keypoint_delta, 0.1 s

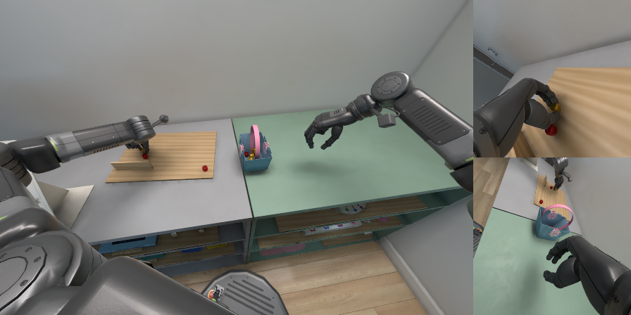R 273 369 404, 0 100 0, -94 0 35, 22, tips 15 28 125, 24 65 125, 6 65 125, -10 40 66, -21 39 60. L -424 481 516, -14 98 10, 81 18 -56, 15, tips 15 -33 124, 24 -64 125, 6 -63 125, -9 -40 59, -21 -39 53. Base. Head 22 44. Camera 510, -1 73 69, 100 2 0

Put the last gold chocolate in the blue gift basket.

R500500500496500502504500499t500500500i500500500m500500500r500500500l499500499 L499497500489497509513502492t501493498i499505499m500504499r500499498l500499499 B500500500
